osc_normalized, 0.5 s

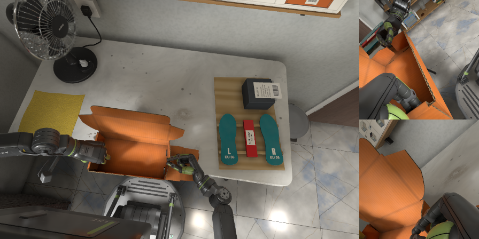R 274 -144 62, -1 99 -10, 100 1 -5, 0, tips 15 42 124, 17 54 126, 6 44 68, -10 41 61, -21 40 55. L 245 122 44, -1 2 -100, -2 100 2, 16, tips 15 -12 125, 20 -42 119, 5 -43 117, -10 -43 54, -22 -42 51. Base. Camera 173 -187 809, 35 4 -94, 14 -99 1

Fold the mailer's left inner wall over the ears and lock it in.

[0.000, 0.000, 0.000, 0.000, 0.000, 0.000, 1.00, 0.009, 0.054, -0.022, 0.014, -0.047, -0.026, 0.000, 0.006, 0.001, 0.001, 0.007, -0.010, -0.002, 0.006, 0.001, 0.001, 0.020, -0.001, 0.000, 0.000, 0.000, 1.00, 0.014, -0.174, -0.040, -0.001, 0.042, -0.021, -0.001, 0.026, -0.001, 0.000, -0.007, 0.036, 0.004, 0.004, 0.012, 0.000, 0.000, 0.000]
